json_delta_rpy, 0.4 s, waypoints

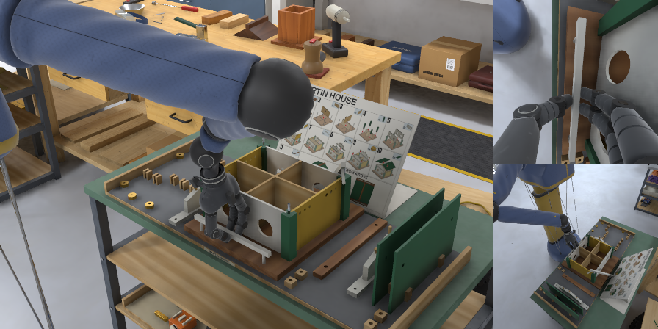R 563 -340 74, 23 3 -97, 97 9 23, 8, tips 0 -16 177, 15 15 179, -15 14 179. Base. Camera -241 -1313 968, 58 65 -49, 73 -68 -3

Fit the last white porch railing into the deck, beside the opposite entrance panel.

{"arm": {"position": {"x": 0.3, "y": 0.4, "z": -1.6}, "rotation": {"roll": 0.0, "pitch": -0.1, "yaw": 0.0}, "grip": 0.09, "thumb": {"thumb_x": 0.0, "thumb_y": -4.1, "thumb_z": 0.0}, "index": {"index_x": 0.0, "index_y": 4.6, "index_z": 0.0}, "middle": {"middle_x": 0.0, "middle_y": 3.6, "middle_z": 0.1}}}
